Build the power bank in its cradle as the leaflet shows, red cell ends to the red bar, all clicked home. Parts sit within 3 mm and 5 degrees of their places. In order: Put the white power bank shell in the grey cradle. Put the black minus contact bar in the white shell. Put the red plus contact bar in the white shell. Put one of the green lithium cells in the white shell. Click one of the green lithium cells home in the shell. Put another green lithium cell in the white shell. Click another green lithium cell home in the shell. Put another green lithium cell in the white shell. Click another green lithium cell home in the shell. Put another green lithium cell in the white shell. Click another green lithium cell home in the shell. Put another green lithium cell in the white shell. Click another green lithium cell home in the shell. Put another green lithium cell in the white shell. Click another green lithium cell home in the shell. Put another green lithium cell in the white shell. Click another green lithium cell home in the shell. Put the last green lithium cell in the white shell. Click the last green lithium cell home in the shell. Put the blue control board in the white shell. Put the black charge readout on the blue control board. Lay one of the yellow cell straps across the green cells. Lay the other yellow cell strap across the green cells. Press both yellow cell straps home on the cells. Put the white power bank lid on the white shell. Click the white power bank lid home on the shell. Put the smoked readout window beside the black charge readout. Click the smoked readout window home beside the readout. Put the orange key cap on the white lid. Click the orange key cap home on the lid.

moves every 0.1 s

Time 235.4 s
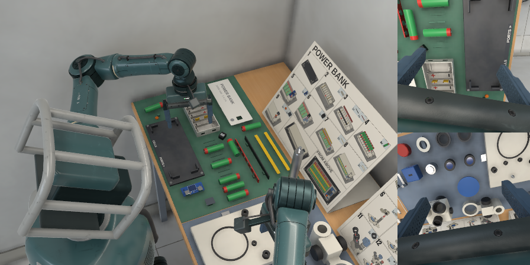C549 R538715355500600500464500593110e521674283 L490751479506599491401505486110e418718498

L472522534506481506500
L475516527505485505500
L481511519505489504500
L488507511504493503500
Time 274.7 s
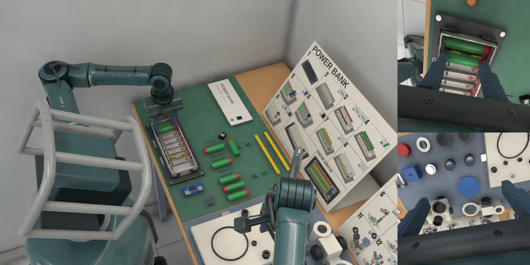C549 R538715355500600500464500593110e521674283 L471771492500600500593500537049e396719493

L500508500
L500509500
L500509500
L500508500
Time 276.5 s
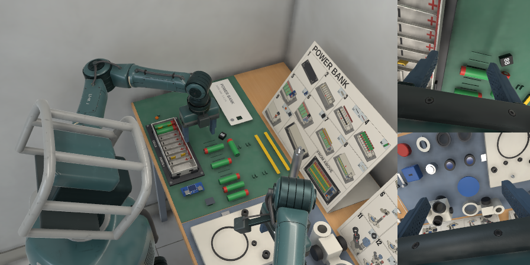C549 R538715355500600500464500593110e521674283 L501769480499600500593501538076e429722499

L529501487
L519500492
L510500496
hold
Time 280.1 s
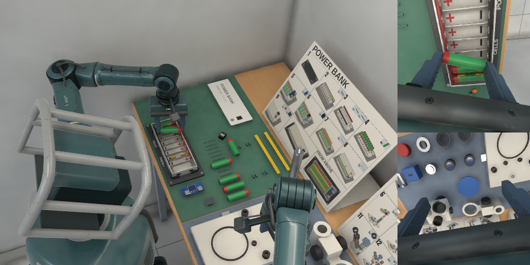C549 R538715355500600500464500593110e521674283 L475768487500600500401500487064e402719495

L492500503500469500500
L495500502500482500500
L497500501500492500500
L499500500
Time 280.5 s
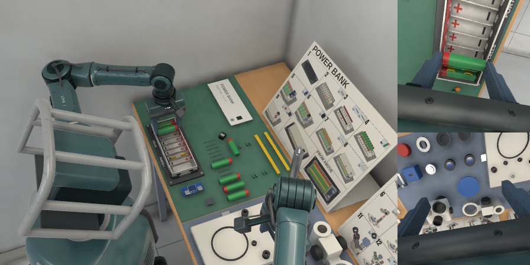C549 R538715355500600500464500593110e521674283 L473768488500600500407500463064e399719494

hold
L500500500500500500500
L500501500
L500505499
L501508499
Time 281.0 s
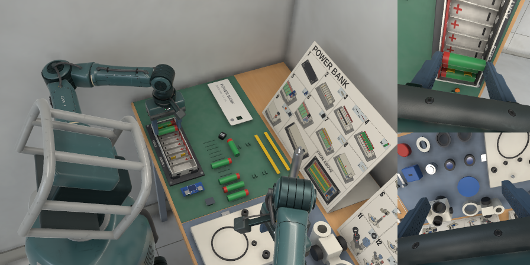C549 R538715355500600500464500593110e521674283 L473769487500600499407500463064e399719494

L501508499
L500506500
L500504500
L500503500500500500510
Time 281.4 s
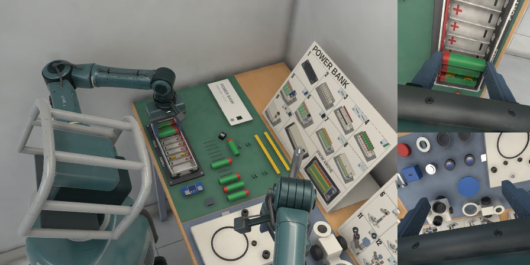C549 R538715355500600500464500593110e521674283 L473771487500600500407500463064e399719494

L500502500500500500509
hold
hold
L500499500
L500497500
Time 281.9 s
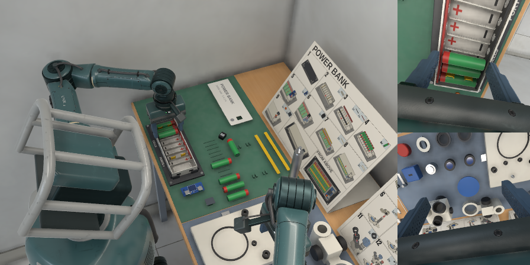C549 R538715355500600500464500593110e521674283 L473772487500600500407500463073e399719494

L500494500
hold
L500498501
hold
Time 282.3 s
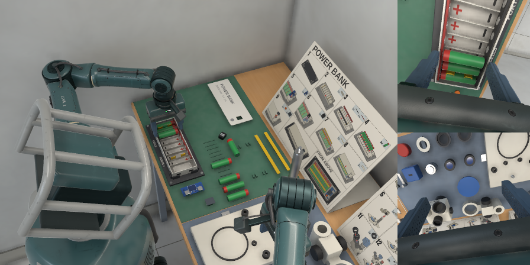C549 R538715355500600500464500593110e521674283 L473770487500600500407500463073e399719494

L500500500500500500476
hold
hold
hold
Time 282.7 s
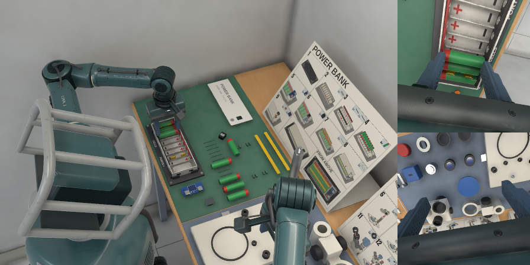C549 R538715355500600500464500593110e521674283 L473770487500600500407500463050e399719494

hold
hold
L500502500
L500504500
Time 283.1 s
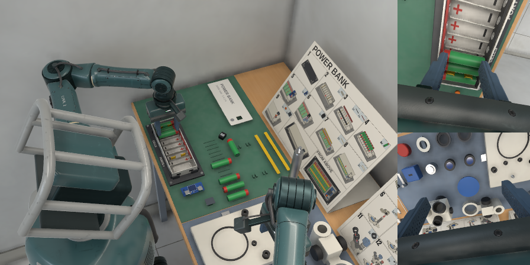C549 R538715355500600500464500593110e521674283 L473771487500600500407500463049e399719494

L500506500
L499508500
L499509500
L499509500
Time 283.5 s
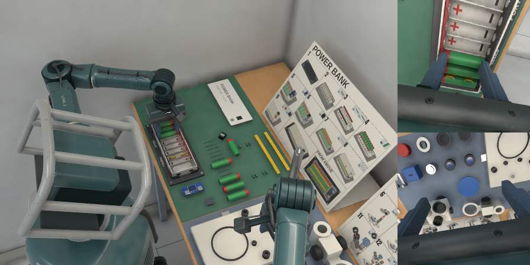C549 R538715355500600500464500593110e521674283 L473773487500600500407500463049e398719494

L500508500
L500507500
L500508500
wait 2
L500500500500500500500
L502493500500501500500
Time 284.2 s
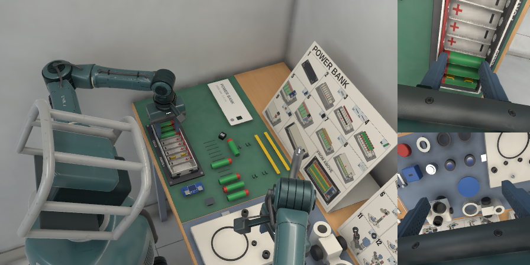C549 R538715355500600500464500593110e521674283 L473773487500600500407500463049e399719494

L511489498500508500500
L523490495500517500527
L537494492500529500500
Re500500500 L547497490500538500500e550505510
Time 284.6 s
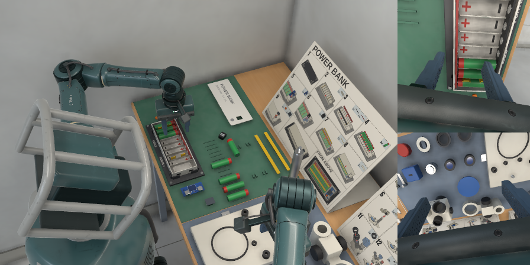C549 R538715355500600500464500593110e521674283 L482769486500600500401500487062e409721497

L552499489500544500500e555501508
L553499489501546500500e556502503
L553501488500547500500
L552501489500547499500
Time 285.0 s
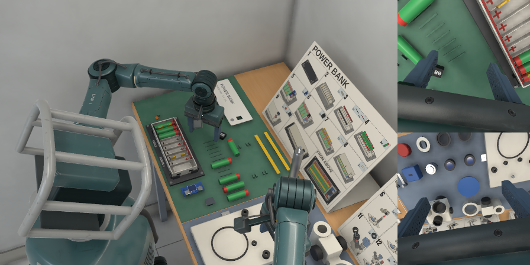C549 R538715355500600500464500593110e521674283 L505769481499600500414499551076e433722498

L548501490500544499500
L542500491500540500500
L532500493500530500500
L521500496500518499500
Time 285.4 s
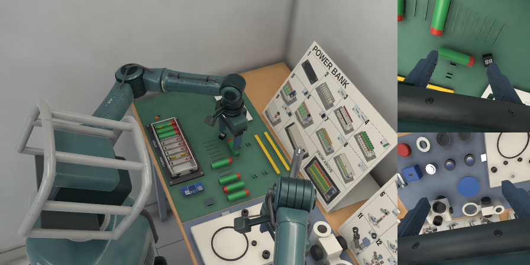C549 R538715355500600500464500593110e521674283 L523769477499600499456500590076e451723495

L510500498500508499500
hold
hold
hold
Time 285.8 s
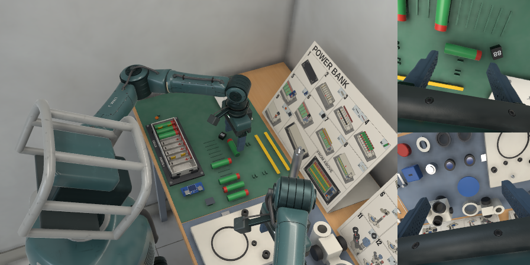C549 R538715355500600500464500593110e521674283 L525769477500600499462500593076e453724494

L500509500
L499517499501501500500
L499519499
L500514499e497500501
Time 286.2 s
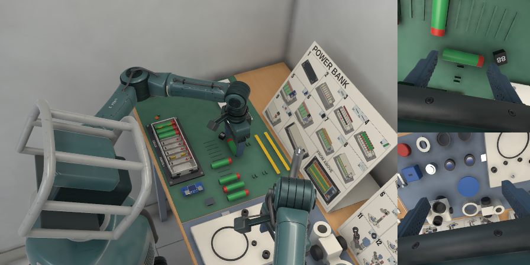C549 R538715355500600500464500593110e521674283 L525775476500600500463500593076e453726494

L500509500e500499500
L500503500500500500479
hold
hold
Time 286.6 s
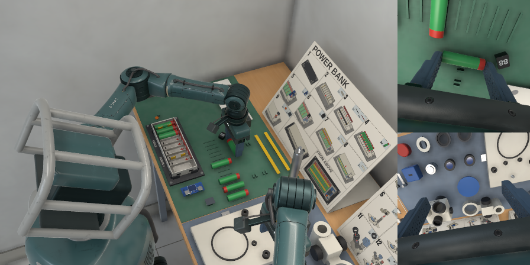C549 R538715355500600500464500593110e521674283 L525776476500600500463500593065e453725494

hold
L500499500
L500491500
L498482500500502500500
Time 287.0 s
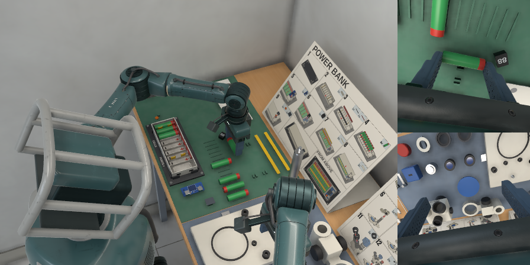C549 R538715355500600500464500593110e521674283 L525774476500600500464500593064e453725494

L489479501500508500500
L478481503500517500500
L465487505499529500500
L455493506500539500500
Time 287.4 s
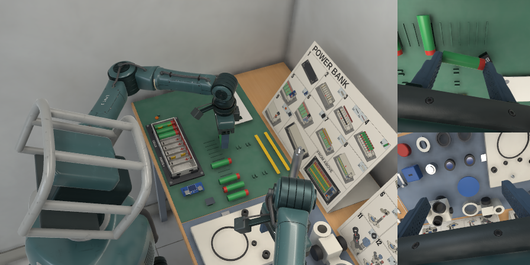C549 R538715355500600500464500593110e521674283 L514767478500600500495500600064e444723496

L449497507500544501500
L448499507500546501500
L448501507500547501500
L449501506500547501500
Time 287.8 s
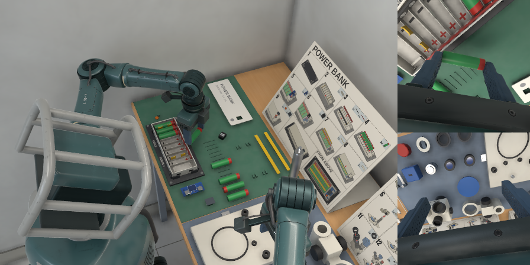C549 R538715355500600500464500593110e521674283 L492767480501600500559499580064e422722499

L454502506500545501500
L460502505500540501500
L470502503500529501500
L481501502500518500500
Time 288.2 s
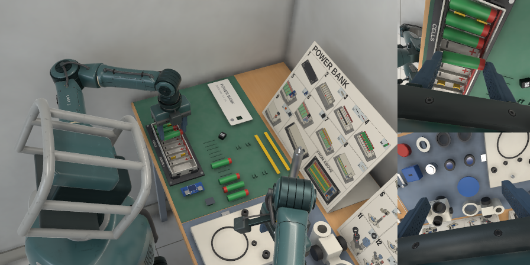C549 R538715355500600500464500593110e521674283 L477768482500600500591500541064e404720495

L491500502500509500500
L497500501
hold
hold
L500505500
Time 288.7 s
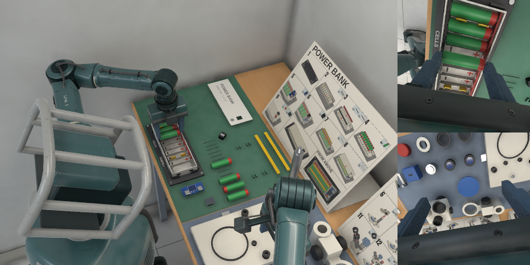C549 R538715355500600500464500593110e521674283 L475768482500600500593500537064e401719495

L500509500
L500509500
L500506500
L500504500
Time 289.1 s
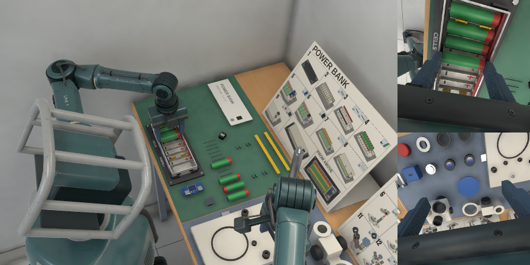C549 R538715355500600500464500593110e521674283 L475771482500600500593500537064e401719495

L500503500500500500510
L500502500500500500509
hold
L500500500
hold
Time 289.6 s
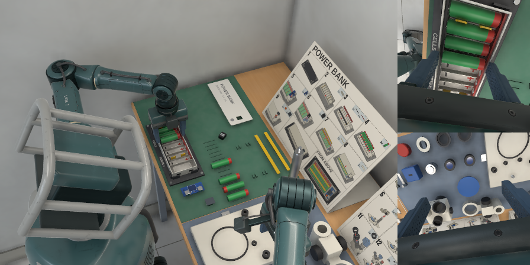C549 R538715355500600500464500593110e521674283 L475772482500600500593500537073e401719495

L500497500
L500494500
hold
hold
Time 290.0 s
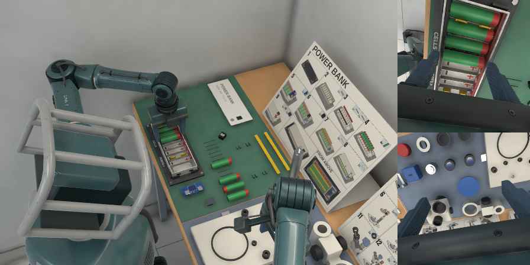C549 R538715355500600500464500593110e521674283 L475770482500600500593500537073e401719495

hold
L500500500500500500476
hold
hold
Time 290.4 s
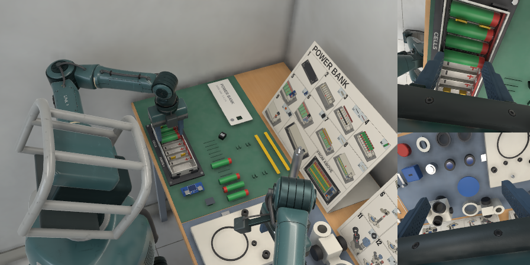C549 R538715355500600500464500593110e521674283 L475770482500600500593500537054e401719495

hold
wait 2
L500501500
L500504500
L500507500
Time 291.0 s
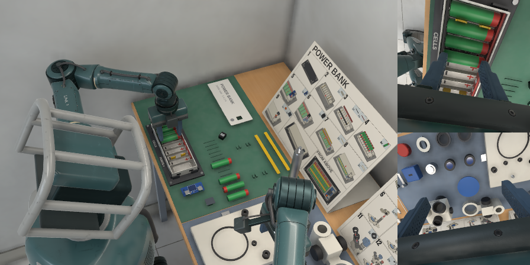C549 R538715355500600500464500593110e521674283 L475771482500600500593500537049e401719495

L500508500
L500509500
L500509499
L499508499
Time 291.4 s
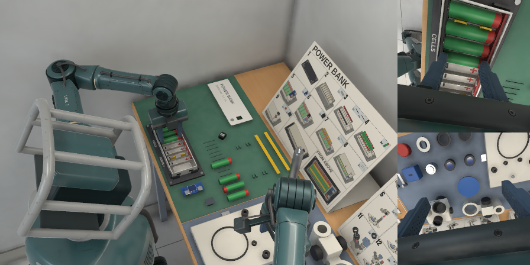C549 R538715355500600500464500593110e521674283 L475773482501600501593499537049e401719495

L499508499
hold
hold
L500500499
L502492498
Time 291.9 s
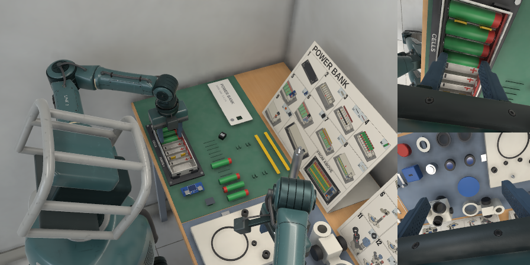C549 R538715355500600500464500593110e521674283 L475773482500600500593500537049e401719495

L512489493
L524490487500500500527
L537495480
L546498476500499500500e557505509
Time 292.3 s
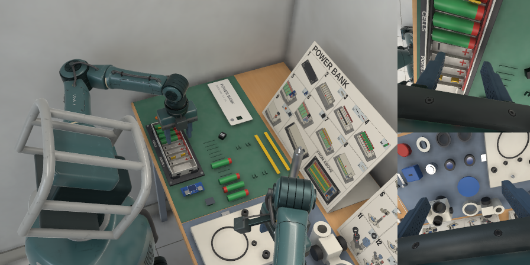C549 R538715355500600500464500593110e521674283 L485769477500600500593500537060e413721498

L550499473e561502504
L550499473500499500500
L546501475
L541501478500499499500
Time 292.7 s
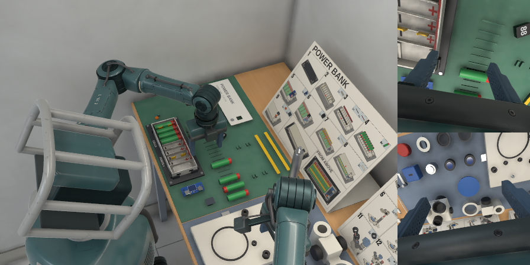C549 R538715355500600500464500593110e521674283 L506769466499600500592501538076e439723498

L531500483
L520500489500499499500
L510500495
hold
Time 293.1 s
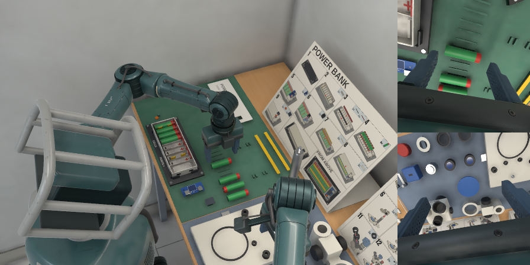C549 R538715355500600500464500593110e521674283 L515769461500600500592500539076e449724495

hold
hold
L499509499500502500500
L499517498500503500500
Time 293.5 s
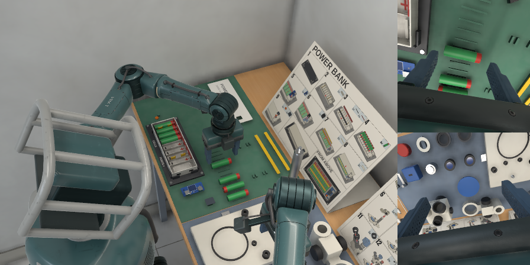C549 R538715355500600500464500593110e521674283 L515771461500600500593500538076e449724495

L499518499
L500514500
L500509500
hold
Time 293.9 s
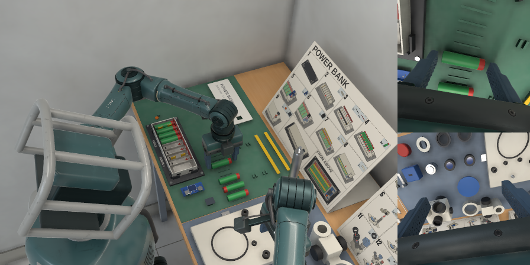C549 R538715355500600500464500593110e521674283 L515776460500600500593500537076e449726495

L500501500
L500500500500500500479
hold
hold
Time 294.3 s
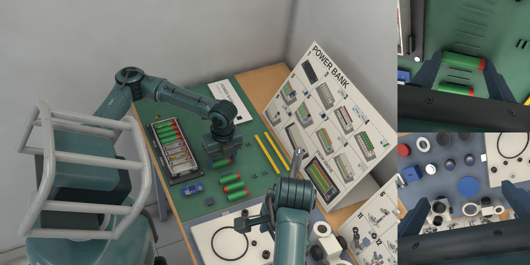C549 R538715355500600500464500593110e521674283 L515776461500600500593500537064e449727495

hold
L500499500
L500491500
L498482501
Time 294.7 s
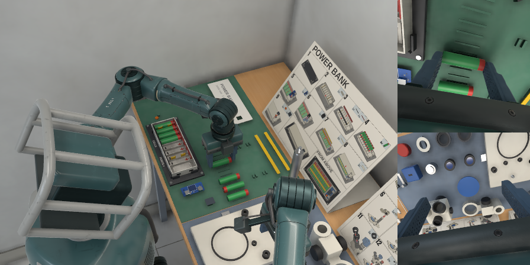C549 R538715355500600500464500593110e521674283 L515774461500600500593500537064e449726495

L490478504
L479480509
L466487516e463491509
L456494520e449492509
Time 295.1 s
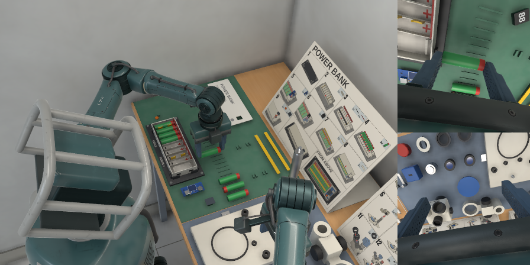C549 R538715355500600500464500593110e521674283 L504767465500600500593500537064e440723497

L451498522
L452500522
L455502520
L460502517
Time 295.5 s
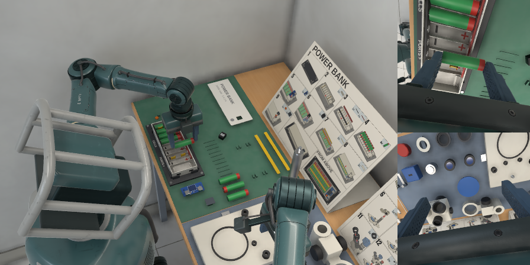C549 R538715355500600500464500593110e521674283 L484767474500600500593500537064e416721498

L471502513
L481501509
L491501505
hold
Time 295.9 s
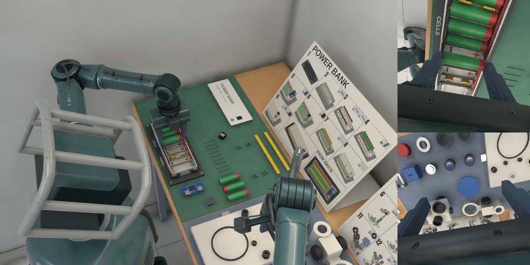C549 R538715355500600500464500593110e521674283 L477768477500600500593500537064e405720496

L500500500
hold
L500500500
L500504500
L500508500
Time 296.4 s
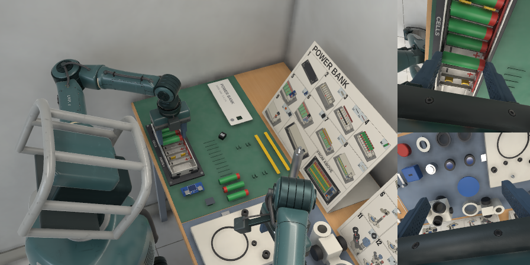C549 R538715355500600500464500593110e521674283 L477769477500600500593500537064e405720496

L500509501
L500507500
L500504500
L500503500500500500510
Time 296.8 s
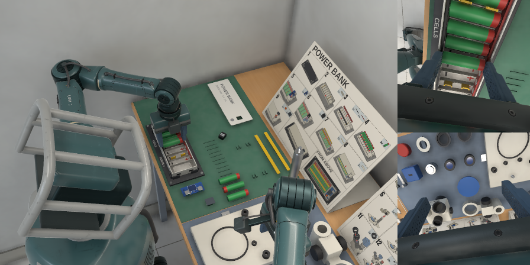C549 R538715355500600500464500593110e521674283 L477771477500600500593500537064e404720496

L500501500500500500509
L500500500
hold
hold
L500497500
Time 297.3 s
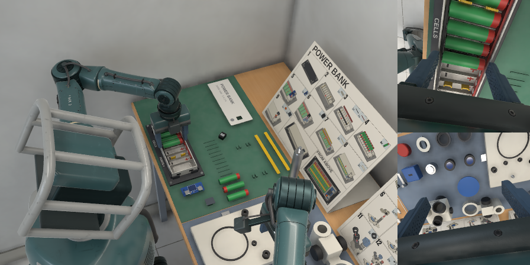C549 R538715355500600500464500593110e521674283 L477772477500600500593500537073e404720496

L500494500
hold
hold
hold
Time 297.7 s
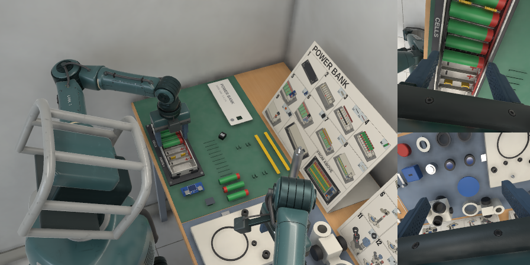C549 R538715355500600500464500593110e521674283 L477770477500600500593500537073e404720496

L500500499500500500476
hold
hold
hold
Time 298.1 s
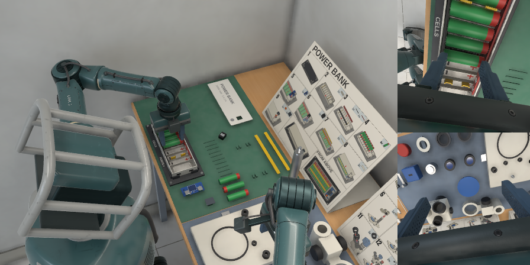C549 R538715355500600500464500593110e521674283 L477770477500600500593500537049e405720496

hold
hold
L500502500
L500504500
L500506500
